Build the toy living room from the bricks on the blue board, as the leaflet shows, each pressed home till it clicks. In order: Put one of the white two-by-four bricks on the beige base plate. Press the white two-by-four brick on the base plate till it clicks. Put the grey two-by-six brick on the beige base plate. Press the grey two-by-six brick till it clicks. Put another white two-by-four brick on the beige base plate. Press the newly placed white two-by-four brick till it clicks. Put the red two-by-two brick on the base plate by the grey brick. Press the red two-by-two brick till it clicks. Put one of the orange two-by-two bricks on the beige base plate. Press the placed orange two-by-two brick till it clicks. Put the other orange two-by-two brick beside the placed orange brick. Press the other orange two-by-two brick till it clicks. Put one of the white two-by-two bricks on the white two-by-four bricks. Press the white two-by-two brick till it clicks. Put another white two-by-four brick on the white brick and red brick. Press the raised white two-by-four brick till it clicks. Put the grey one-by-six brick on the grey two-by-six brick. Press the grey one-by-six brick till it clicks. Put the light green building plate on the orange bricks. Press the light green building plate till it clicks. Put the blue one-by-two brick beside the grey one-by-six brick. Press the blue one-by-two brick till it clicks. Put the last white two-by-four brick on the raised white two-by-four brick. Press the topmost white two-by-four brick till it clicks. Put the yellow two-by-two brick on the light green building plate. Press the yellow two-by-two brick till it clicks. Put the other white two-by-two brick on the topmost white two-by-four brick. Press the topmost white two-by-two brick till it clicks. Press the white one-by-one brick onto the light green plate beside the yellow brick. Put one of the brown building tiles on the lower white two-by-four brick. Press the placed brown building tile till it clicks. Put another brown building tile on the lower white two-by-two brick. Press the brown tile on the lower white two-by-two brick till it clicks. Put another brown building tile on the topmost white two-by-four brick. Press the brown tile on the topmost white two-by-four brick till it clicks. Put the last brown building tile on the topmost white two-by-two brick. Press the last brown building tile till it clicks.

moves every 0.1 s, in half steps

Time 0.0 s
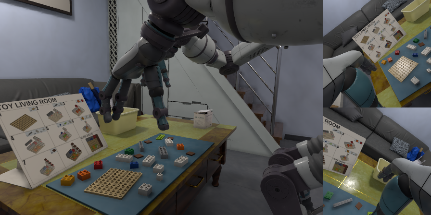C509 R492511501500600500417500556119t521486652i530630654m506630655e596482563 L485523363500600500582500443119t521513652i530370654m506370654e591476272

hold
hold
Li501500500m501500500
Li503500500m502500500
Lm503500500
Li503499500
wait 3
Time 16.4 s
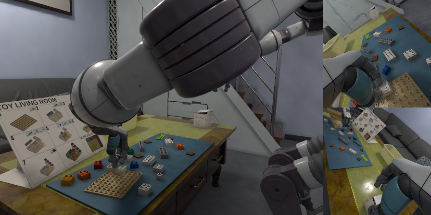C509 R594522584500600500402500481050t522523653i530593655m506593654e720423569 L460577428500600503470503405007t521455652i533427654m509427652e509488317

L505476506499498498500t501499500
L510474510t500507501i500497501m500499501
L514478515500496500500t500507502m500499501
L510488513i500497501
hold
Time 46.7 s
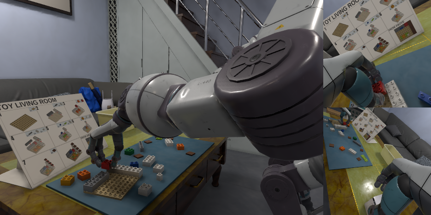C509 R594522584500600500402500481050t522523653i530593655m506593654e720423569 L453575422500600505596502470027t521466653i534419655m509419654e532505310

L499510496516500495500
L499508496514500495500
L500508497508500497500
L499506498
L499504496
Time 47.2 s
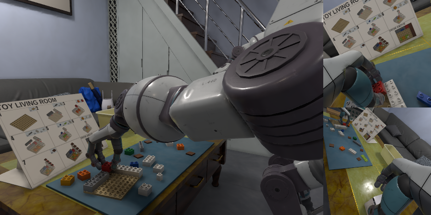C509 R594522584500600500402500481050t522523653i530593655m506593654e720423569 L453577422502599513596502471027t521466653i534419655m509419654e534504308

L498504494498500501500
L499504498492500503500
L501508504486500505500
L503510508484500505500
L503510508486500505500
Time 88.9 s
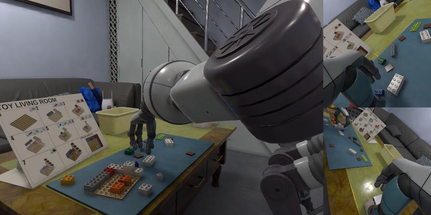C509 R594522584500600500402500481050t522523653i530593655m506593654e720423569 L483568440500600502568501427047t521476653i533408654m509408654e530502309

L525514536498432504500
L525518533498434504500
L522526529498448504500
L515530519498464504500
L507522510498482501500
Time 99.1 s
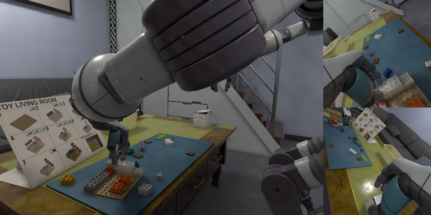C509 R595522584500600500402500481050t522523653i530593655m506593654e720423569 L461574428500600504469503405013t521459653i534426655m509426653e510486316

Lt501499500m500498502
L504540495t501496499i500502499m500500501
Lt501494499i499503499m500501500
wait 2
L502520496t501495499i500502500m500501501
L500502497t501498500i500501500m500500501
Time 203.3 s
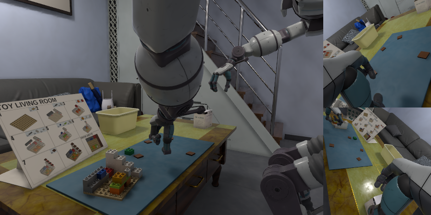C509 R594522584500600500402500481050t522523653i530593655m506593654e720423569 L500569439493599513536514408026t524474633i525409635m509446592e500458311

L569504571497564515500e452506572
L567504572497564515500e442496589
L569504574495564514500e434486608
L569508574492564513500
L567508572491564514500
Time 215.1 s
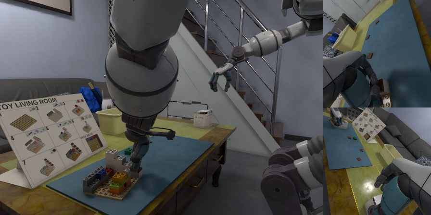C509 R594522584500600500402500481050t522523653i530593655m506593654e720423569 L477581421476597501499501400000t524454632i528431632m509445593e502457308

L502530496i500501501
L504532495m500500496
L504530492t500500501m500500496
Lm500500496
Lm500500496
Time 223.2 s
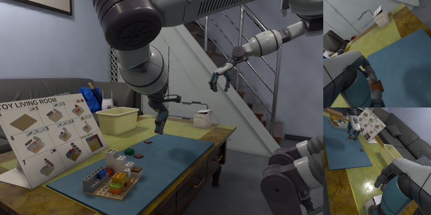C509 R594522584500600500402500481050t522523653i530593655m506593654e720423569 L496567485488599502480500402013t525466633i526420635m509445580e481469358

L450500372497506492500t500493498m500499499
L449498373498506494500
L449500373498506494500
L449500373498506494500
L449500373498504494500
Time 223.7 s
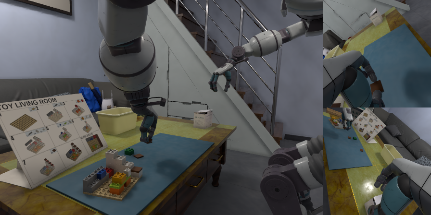C509 R594522584500600500402500481050t522523653i530593655m506593654e720423569 L484567453492600502474500403014t524466634i526420635m509444579e485455333

L451504376498504494500e535468418
L454508384498504494500
L461510406496504495500
L470512425498504497500
L476516443498504497500
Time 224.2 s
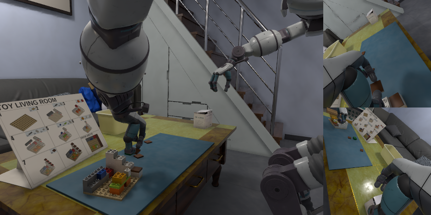C509 R594522584500600500402500481050t522523653i530593655m506593654e720423569 L475568429496600502471501404014t524466634i526420635m509444579e494451316

L482522453t500495498i501505498
L487530470t500497499i500503499
L492534483m500501501
L498524494m500501502
hold
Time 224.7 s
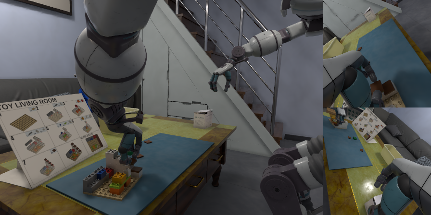C509 R594522584500600500402500481050t522523653i530593655m506593654e720423569 L473575423497600501471500404013t524466634i526420635m509445580e496453314

hold
hold
L494500502496498491500e489498516
L486502505492496483500
L483502508490496480500m500500501
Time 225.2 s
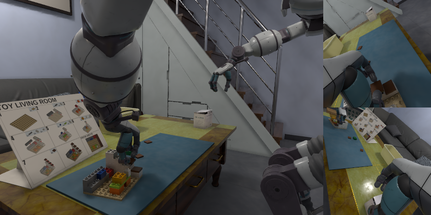C509 R594522584500600500402500481050t522523653i530593655m506593654e720423569 L472575424504600498472499404013t524466634i526420635m509445581e494453317

L486504505490496480500
L490504503493496488500
L497506502496498495500
L502508499
L502508499
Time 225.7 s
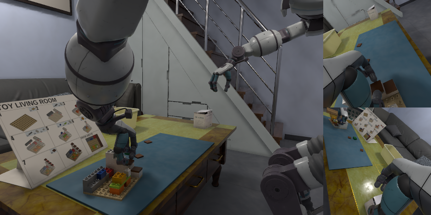C509 R594522584500600500402500481050t522523653i530593655m506593654e720423569 L471576424512599494474497404013t524466634i526420635m509445582e492455321

L502506499
L504504499
L502504503
L499504506t501496498i501504498m500500498
L495502504t501495498i501505498
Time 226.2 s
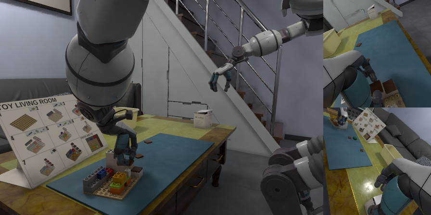C509 R594522584500600500402500481050t522523653i530593655m506593654e720423569 L471577424512599494474497404013t524466634i526420635m509445581e492456321

L493502498t501494497
L495502494t500493497i501506498m500499499
L500502493t500495498i501505498m500500499
L500500497t500499499i500502499m500501500
L500498503t500501500i500501500m500501501
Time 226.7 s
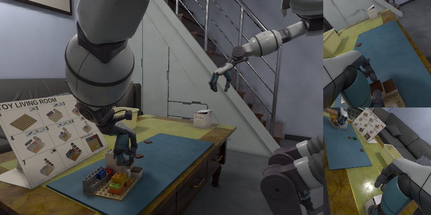C509 R594522584500600500402500481050t522523653i530593655m506593654e720423569 L471577424512599494474497404013t525466633i526420635m509445579e492456321

Li500499500m500500501
Lt500502500
L500496500t500502500i500498500
L500496500t500504500i499496500m500500502
L500488500t500503500i499495500m500501507
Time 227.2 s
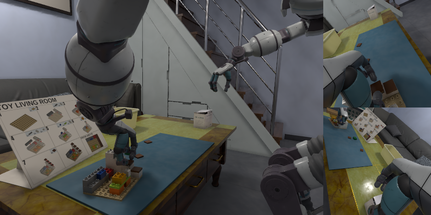C509 R594522584500600500402500481050t522523653i530593655m506593654e720423569 L471576424511599494474497404018t525470633i526417635m509445581e492456321

L500482500t500497500i500502501m500501512
L499482498504502509500t500492500i501507500
L499492498509504518500t499489500i501511500e510484477
L499500496511504527500t499489500i500505500e514484472
L500502497512504529500t500493500i501505500
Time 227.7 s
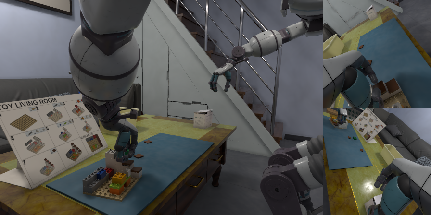C509 R594522584500600500402500481050t522523653i530593655m506593654e720423569 L470574424498600499472498404003t524459634i526424635m509446592e494453317

L500502497511504527500t500495500i500504500
L499502498511504524500t500507499i500502499
L498506497507502515500t501503498i501505498m500500498
L502510499t500500499i500501500m500500501
L500512500
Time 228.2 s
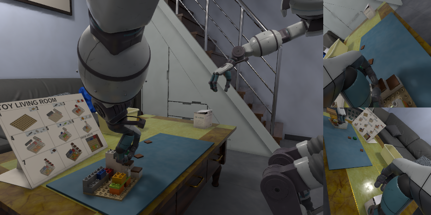C509 R594522584500600500402500481050t522523653i530593655m506593654e720423569 L469575424484599505470500405001t524459632i527429635m509446592e497452313

L500514500t500496501
L500514500t500499500i500501500m499500500
L502518499t500497498i500503499m500500496
L500520497t501495498i501505499
L500524497m500500496
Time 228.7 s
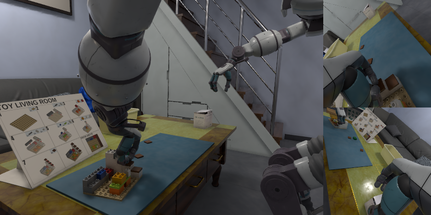C509 R594522584500600500402500481050t522523653i530593655m506593654e720423569 L469577424484599505470500404000t525454631i528433632m509446590e496453314

L502526496m500500496
L502530493t500499500i500500501m500500496
Lt500501501i499498503m500500496
Lt500502502i499497504m500500496
Li499497504m500500496
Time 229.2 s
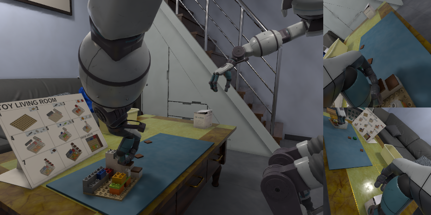C509 R595522584500600500402500481050t522523653i530593655m506593654e720424569 L469577425484599506470501404000t525452630i528435630m509446584e496454314

hold
Lm500499498
L501520492i499496504m500499500
L500508493t500504503i499495505m500500503e498496501
L499494496t499505503i498493505m500501509e497486500
L499478498m500500508
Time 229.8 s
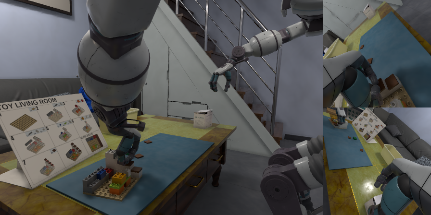C509 R594522584500600500402500481050t522523653i530593655m506593654e720423569 L469577424485599505470500404000t525455632i528432633m509446585e496453314

L501464514501496502500i499494503m500500508
L505460534500490500500m500500503
L510466553500484500500t500503500i500497500m500500503
L511476567499480498500t500506500i499495499
L514486578499476498500t500509501i499492499
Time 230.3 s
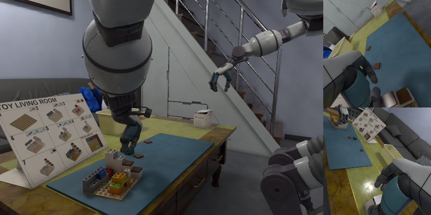C509 R594522584500600500402500481050t522523653i530593655m506593654e720423569 L470569433484599503480500402004t524459633i527424635m509446593e494450317

L513492586500472500500t500511501i498490500e483538541
L516496591500470500500t500511500i498489500e489556541
L518500602502468499500t500509501i499491500
L518502617500464500500t500505500
L520506625500460500500
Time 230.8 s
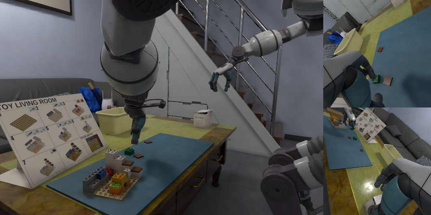C509 R594522584500600500402500481050t522523653i530593655m506593654e720423569 L474568457486599498506499400025t524473634i525410635m509446593e489464330

L521506627501460502500t500501499
L520506625500460503500e494586605
L522506624500460503500e498582617
L522508624501460504500e503578623
L521512620499462506500e511574627
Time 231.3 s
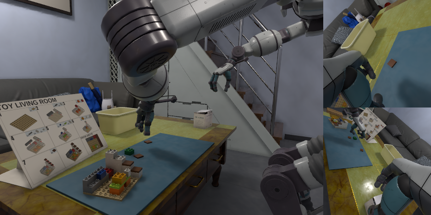C509 R594522584500600500402500481050t522523653i530593655m506593654e720423569 L479569489487599493540499408026t524474633i525409635m509446593e488484357

L519514604498468504500e516560616
L516514583500474503500e518546597
L513518563500478503500e518538577
L512522552500482503500e518534564
L507530535500488503500
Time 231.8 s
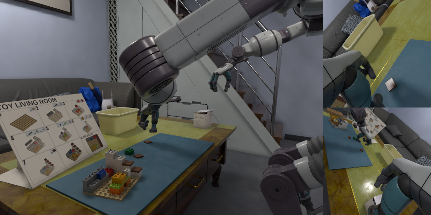C509 R594522584500600500402500481050t522523653i530593655m506593654e720423569 L482573510487599490560499420026t524474633i525409635m509446593e491496381

L505534519
L503524508
L501512502
L500502500500500500500
hold
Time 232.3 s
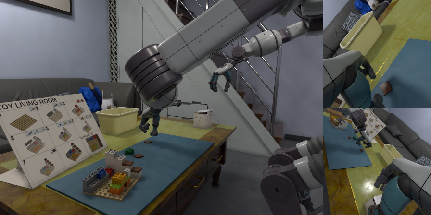C509 R594522584500600500402500481050t522523653i530593655m506593654e720423569 L483578512487599489562500421026t524474633i525409635m509446593e493499385

hold
L502516506
L503532510
L504544512
L501542512e512514519
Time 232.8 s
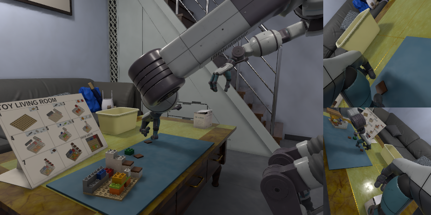C509 R594522584500600500402500481050t522523653i530593655m506593654e720423569 L483584514487599489562499421026t524474633i525409635m509446593e495502387

L502536509e508510514
L502526506t500498500i500502500e506508511
L500518500t500499500i500501500
L499512498t500497499i500503499m500500498
L499508498t500498500i500502500m499500500
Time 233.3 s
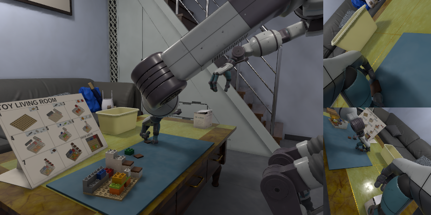C509 R594522584500600500402500481050t522523653i530593655m506593654e720423569 L483589515487599489562500421024t524472633i525411634m509446592e497503389

Lt500496500i500504501
Lm500500501
Lt500497500i500504501
Lt500497500i500505500
Li501505500
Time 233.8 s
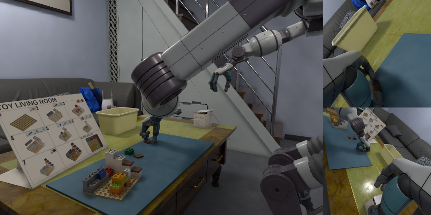C509 R594522584500600500402500481050t522523653i530593655m506593654e720423569 L483589516487599490562500421018t524468633i525414635m509446593e497504389

Lt500498500i501505500
Lt500498500i501505500
Lt500498500i500505500
Lt500501500i500505500
Lt500503500i500505500
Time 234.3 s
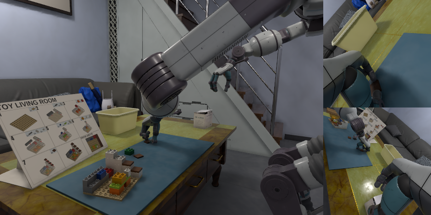C509 R594522584500600500402500481050t522523653i530593655m506593654e720423569 L483589516487599490562500421014t524466633i526419635m509446593e497504389

Lt500501500i500501500
Lt500497499i500502499m500500498
L500504497m500501496
L502500499i500503499
L502492499m500500496
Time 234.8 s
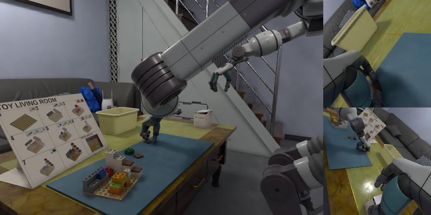C509 R594522584500600500402500481050t522523653i530593655m506593654e720423569 L483589515487599489562500421013t524466633i526419635m509446589e497504389

L500480500t500497499m500500497
L497468500i501504499m500500497
L500460500t501496499i501505499m500500496
L500458497t500497499i500503499m500500496
L500458497i500503499e485478494
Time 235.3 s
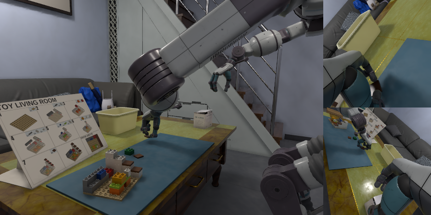C509 R594522584500600500402500481050t522523653i530593655m506593654e720423569 L483580515487599489562500421013t524466633i526420635m509446584e495501387

L498460494500502500500m500499498
L497460490500504500500
L497464482499504498500
L495464481499506498500
L495466476499508498500
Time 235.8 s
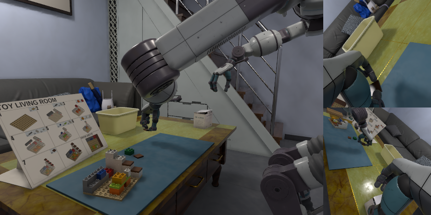C509 R594522584500600500402500481050t522523653i530593655m506593654e720423569 L482571511486599490559500419013t524466633i526420635m509445582e491496383

L493470470500510497500
L492472463499510496500e480468457
L488472444499516496500e477458437
L482468423499524496500t501496499i501504499m500500499e479448413
L477476397500532493500t501495498i501505498m500499498e484438384
